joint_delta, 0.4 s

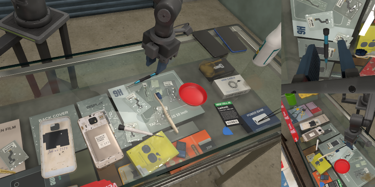R joints 1 39 83 0 58 111, 512 -56 58, 1 -1 -100, 93 -37 2, 32. Camera 609 -551 537, -16 60 -79, 92 38 10

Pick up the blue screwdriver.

R485518481503511633500
